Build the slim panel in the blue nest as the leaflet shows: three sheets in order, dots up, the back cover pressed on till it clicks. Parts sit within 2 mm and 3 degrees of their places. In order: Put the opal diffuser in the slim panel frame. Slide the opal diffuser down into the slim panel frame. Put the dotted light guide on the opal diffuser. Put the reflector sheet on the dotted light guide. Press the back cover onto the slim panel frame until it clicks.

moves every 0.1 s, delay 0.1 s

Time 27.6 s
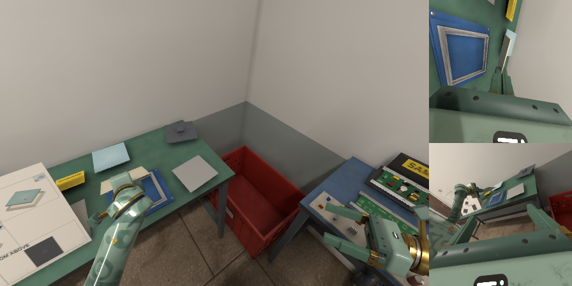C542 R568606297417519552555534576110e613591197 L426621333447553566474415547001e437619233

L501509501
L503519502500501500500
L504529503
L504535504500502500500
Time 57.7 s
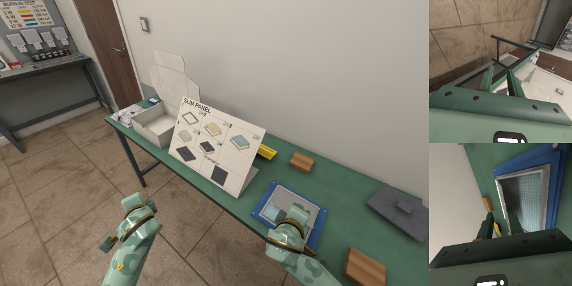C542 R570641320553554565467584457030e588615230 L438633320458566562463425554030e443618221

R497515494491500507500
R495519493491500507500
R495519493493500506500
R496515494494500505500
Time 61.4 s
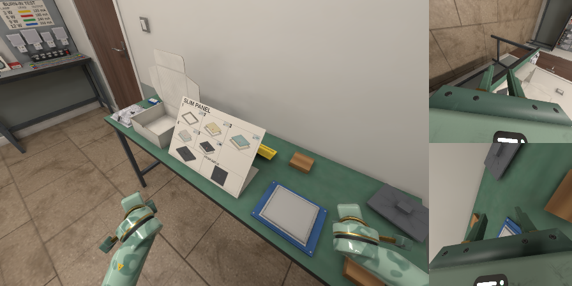C542 R611635314559560554516558420060e622592227 L438633320458566562463425555030e443618221

R547501508489493488500
R547501508489493489500
R547500508489493489500
R547500508489493489500
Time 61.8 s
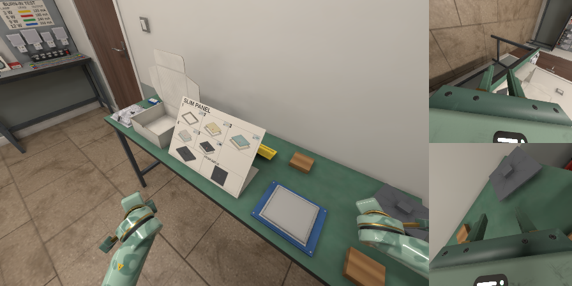C542 R631635318564557552534540415060e630580230 L438633320458566562463425554030e443618221

R547501508489493489500
R547500508488493489500
R544500507489494490500
R539500506490495491500
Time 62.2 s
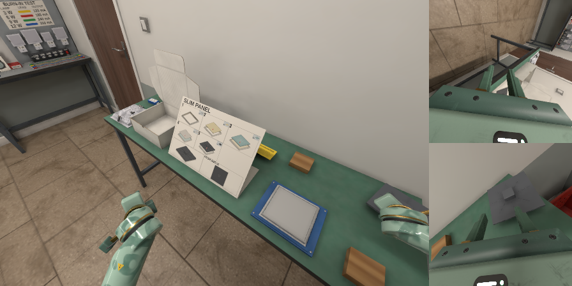C542 R652636322568555549548518414060e633572233 L438633320458566562463425555030e443618221

R531500505492496493500
R522500503494497495500
R511500501497498497500
R503500500
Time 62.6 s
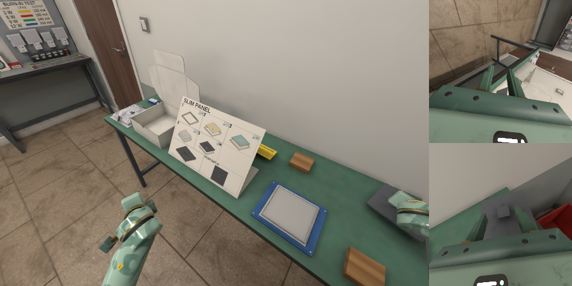C542 R666637325570553547555502416060e634571236 L438633320458566562463425555030e443618221

R500500500500500500500
hold
hold
R503505503
R508511506
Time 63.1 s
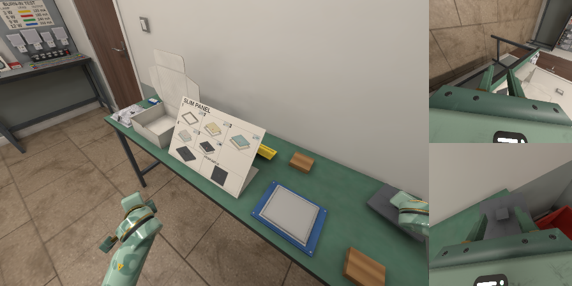C542 R667637325571553547555500417060e634571236 L438633320458566562463425555030e443618221

R513517509
R516520511500499500500
R515523511
R513522508
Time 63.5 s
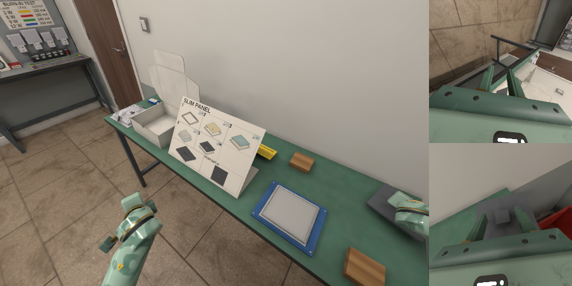C542 R672644329570553547555500417060e630577240 L438633320458566562463425555030e443618221

R508518505
R504512503
R502506501
R500503500
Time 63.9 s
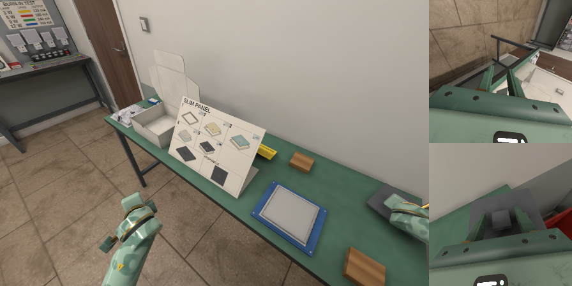C542 R676652332570553547556500417060e626583246 L438633320458566562463425555030e443618221

hold
hold
hold
R500499499500500500460
R500499500500500500460
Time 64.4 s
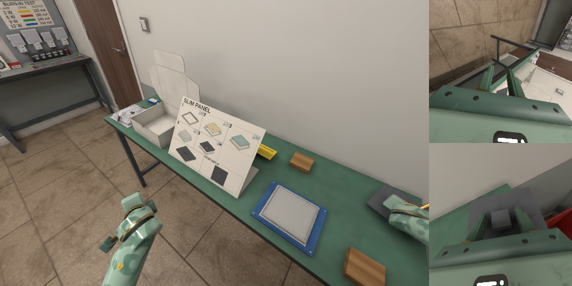C542 R676653332570553547556500417060e625583246 L438633320458566562463425555030e443618221

R500500500500500500460
R500500500500500500490
R500499499500500500490
R500496499500500500490
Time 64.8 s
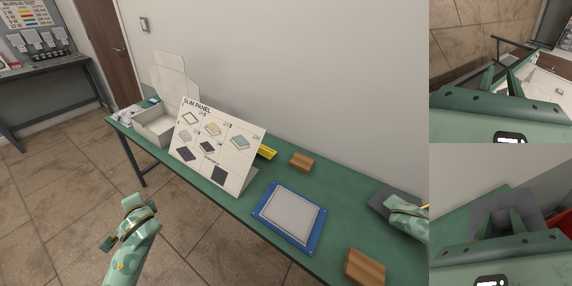C542 R676653332570553547556500417037e625583246 L438633320458566562463425555030e443618221

R500491500
R499485500
R493481498
R483479494500499500500
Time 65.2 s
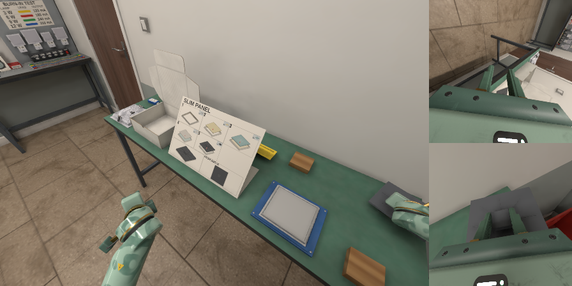C542 R676648331570553547556500417037e627581245 L438633320458566562463425555030e443618221

R470483490500497500500
R459490487500496500500
R453497485500496500500
R451501484500496500500
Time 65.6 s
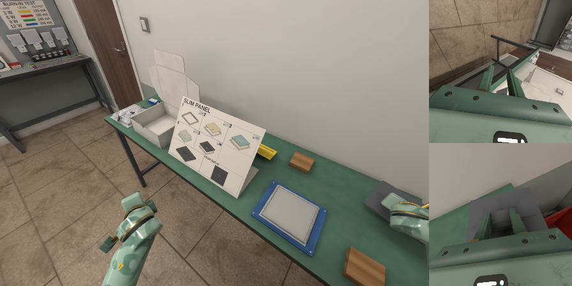C542 R662642327568553550559500420037e631576238 L438633321458566562463425554030e443618221

R451503484500496500500
R450504483500496500500
R450503483500496500500
R450503484500495499500e495510494
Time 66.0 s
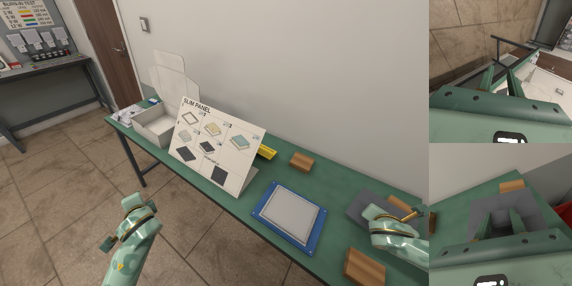C542 R641643319565553554564500423037e631577232 L438633320458566562463425555030e443618221

R450503484500495499500
R451503484500496500500
R451504483500496500500
R450503484500496500500
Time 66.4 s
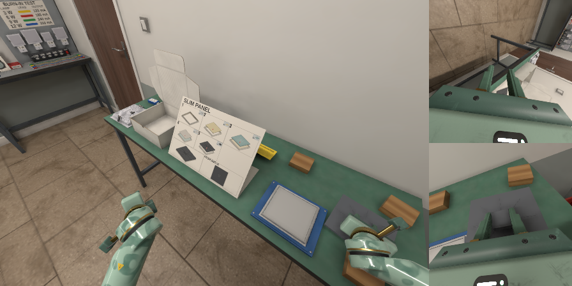C542 R620644312561553558569500428037e629582229 L438633320458566562463425555030e443618221

R450503484500496500500
R451503484500496500500
R451503483500495500500
R451503484501495500500
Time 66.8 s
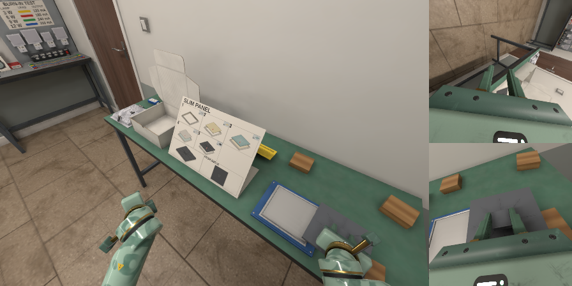C542 R598645305558553562573499432037e621593226 L438633320458566562463425555030e443618221

R453503484501496500500
R456502485500496500500
R463502488500497500500e479516497
R472502490500498500500
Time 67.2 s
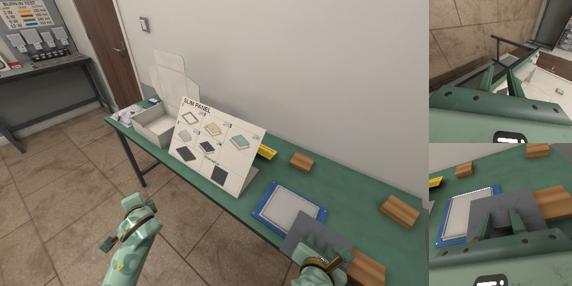C542 R579646298554553565577500437037e610603222 L438633320458566562463425555030e443618221

R482501494500498500500
R491500497
hold
hold
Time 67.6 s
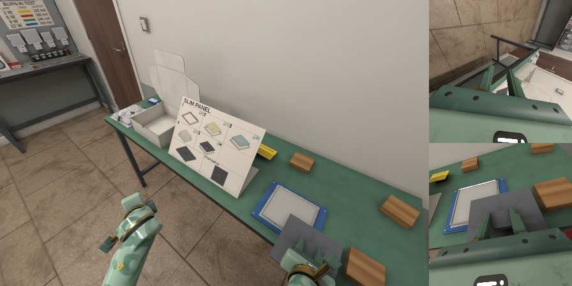C542 R572646296553553567579500438037e605606221 L438633320458566562463425555030e443618221

hold
R500500500
R500500501
R501500508
R501500517501500500500
R502500528502500501500
R503501536503500501500
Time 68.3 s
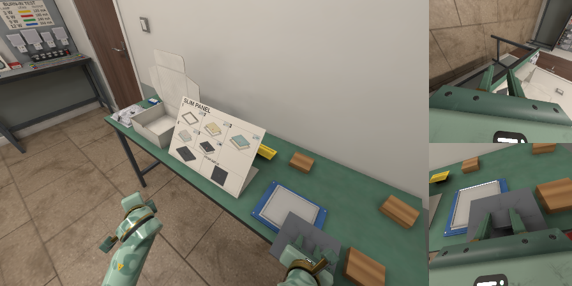C542 R572647299553552567579500438037e604607224 L438633321458566562463425554030e443618221

R503501540503500501500
R503501542503500501500
R502502540503500500500e495500529
R502505535503500500500e495499527
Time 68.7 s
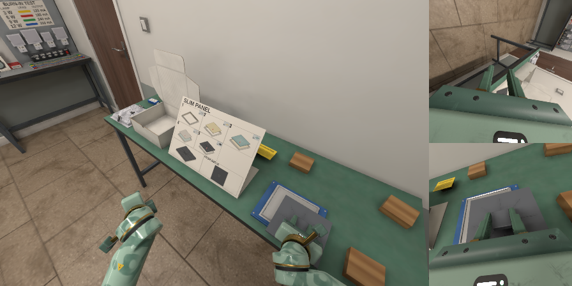C542 R573647316552550569578504438037e602608235 L438633320458566562463425555030e443618221

R501508525
R500509516
R499507509
R499504507
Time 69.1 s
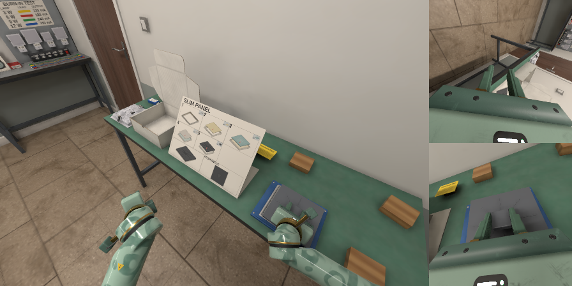C542 R574651328552548570578505438037e599608243 L438633320458566562463425555030e443618221

R499502507
R499502508
R499503506499500500500
R500504504497500500500
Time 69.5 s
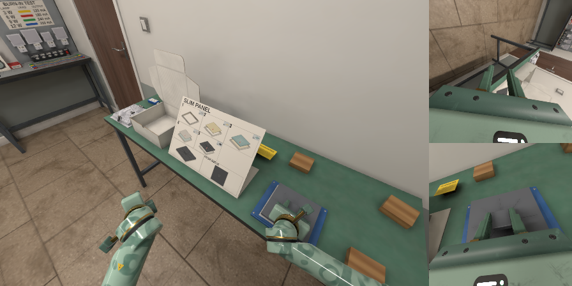C542 R573652331552549570579505438037e598608246 L438633320458566562463425555030e443618221

R501504503496500499500
R501505502496500500500
R502505500
R502505499
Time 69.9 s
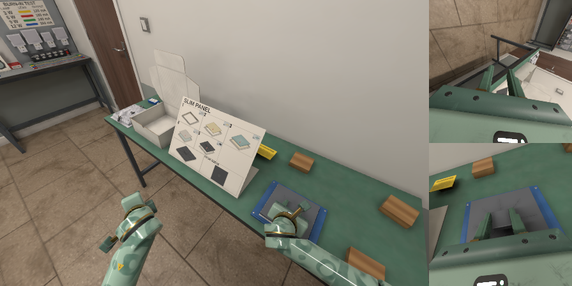C542 R573653332552552568579501438037e597608248 L438633321458566562463425554030e443618222

hold
hold
R501506500499500500500
R500508500500500500500
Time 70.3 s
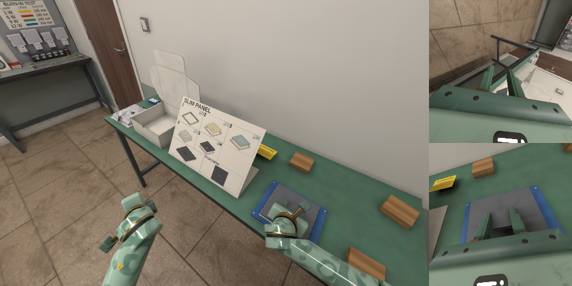C542 R573653332552552568579501438037e597608247 L439633321458566562463425554030e444618222

R501510500
R501512500
R501513500
hold
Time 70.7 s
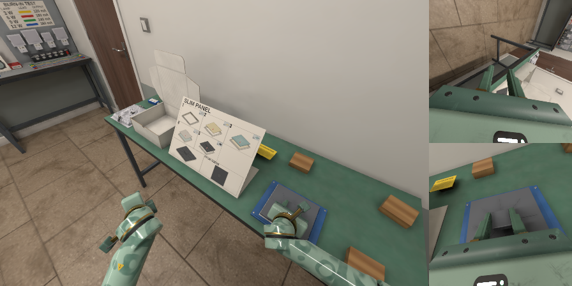C542 R573654332553551568579501438037e597608248 L439633321458566562463425554030e444618222

R501514500
R501513500
R501510500
R501506500
R501502500
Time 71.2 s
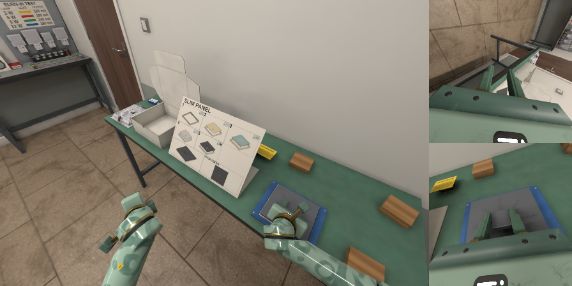C542 R573653332553550568578501438037e597608248 L439633321458566562463425554030e444618222

R501499500
hold
R500498500
R500499500
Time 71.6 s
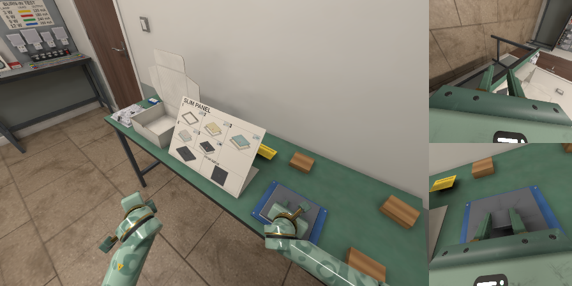C542 R573653331553552568578501438037e597608246 L438633320458566562463425555030e443618221

hold
hold
R500498500
hold
hold
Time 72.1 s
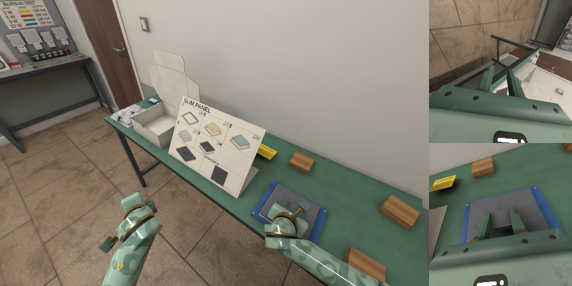C542 R573653331552552567579501438037e597608247 L438633320458566562463425555030e443618221

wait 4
R500500500
R500502500500500500523
R500502500500500500500
hold
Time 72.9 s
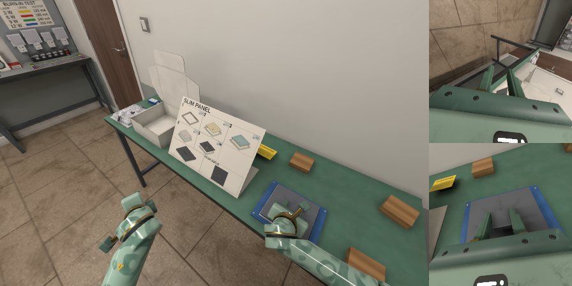C542 R573653332552552568578501438052e597608247 L438633321458566562463425554030e443618221

hold
R500499499
R499493497
R497485495
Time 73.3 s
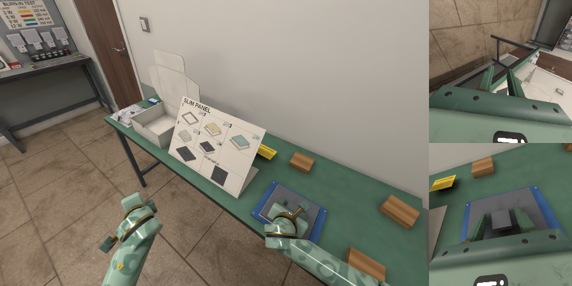C542 R573653331552552567579501438060e597608247 L438633320458566562463425555030e443618221

R493475492
R490468488
R487464484
R485463482
